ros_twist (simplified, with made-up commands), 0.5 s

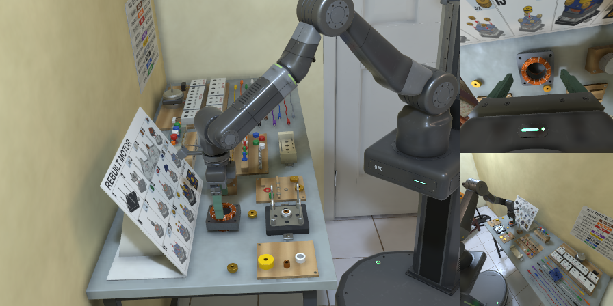R 624 -259 71, 0 0 -100, -76 -65 0, 101. Base. Camera 1355 616 826, -58 -66 -47, -71 70 -9

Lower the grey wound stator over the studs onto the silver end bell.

twist: {linear: {x: -0.001, y: 0.000, z: -0.078}, angular: {x: 0.00, y: 0.00, z: 0.00}}
gripper: {position: 0.101}
cmd_vel: {linear: {x: 0.000, y: 0.000}, angular: {z: 0.000}}
